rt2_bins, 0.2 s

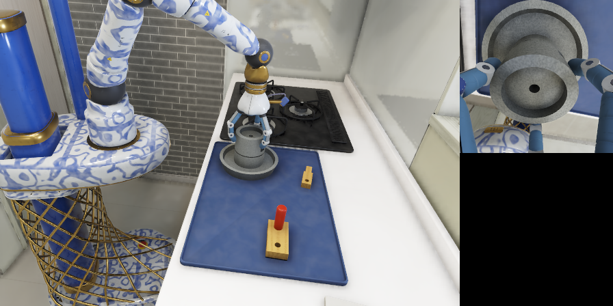R 477 -105 961, 0 0 -100, -51 -86 0, 86, tips 0 -54 147, 43 24 147, -44 24 147. Base. Camera 259 -889 1429, 16 82 -55, 99 -16 5

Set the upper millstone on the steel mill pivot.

0 128 128 124 128 128 128 127 128 128 128 128 128 128 128 128 128 128 128 128
